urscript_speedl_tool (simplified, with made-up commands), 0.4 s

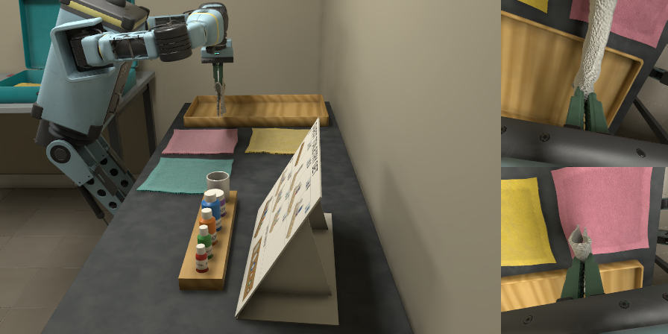R -124 408 1697, -1 100 0, -100 -1 -3, 4. L -134 408 1888, 1 100 0, -100 1 -3, 4. Base. Camera 624, -1 40 92, 100 2 0

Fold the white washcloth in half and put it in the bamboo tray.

right: speedl(in_tool([0.000, 0.000, 0.000, 0.00, 0.00, 0.00]), a=5)
right: rq_move(248)
left: speedl(in_tool([0.000, 0.000, 0.000, 0.00, 0.00, 0.00]), a=5)
left: rq_move(251)
set_base([-0.029, 0.103, 0.015])
